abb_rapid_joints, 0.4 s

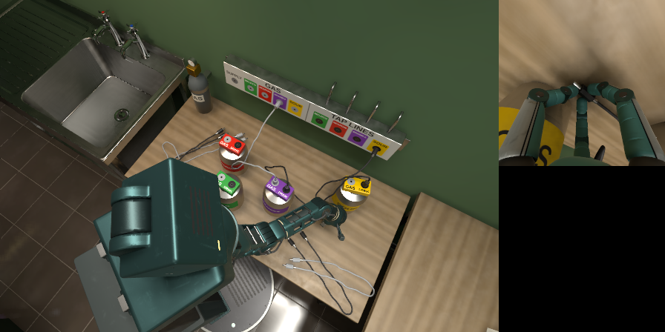R joints 3 16 62 -32 -44 -113, 548 -44 21, 19 11 -98, -66 75 -4, 16, tips 0 -15 150, 17 10 152, -12 7 150. Torso joints 772. Base. Camera 105 -143 1293, 20 35 -91, 84 -54 -2
MoveAbsJ [2.6,16.3,62.4,-31.9,-44.5,-113.3], vmax, fine, tool0;
g_MoveTo 15.8;
Set_thumb [0.0,-15.3,150.2];
Set_index [16.7,9.7,152.1];
Set_middle [-12.1,7.0,150.1];
Set_torso [772.2];
Set_base [0.0,0.0,0.0];

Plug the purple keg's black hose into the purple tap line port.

MoveAbsJ [3.3,16.1,63.2,-31.1,-44.6,-114.7], vmax, fine, tool0;
g_MoveTo 1.2;
Set_thumb [0.0,-12.3,149.2];
Set_index [3.8,1.7,145.1];
Set_middle [-8.0,5.9,148.0];
Set_base [-0.2,0.0,0.0];
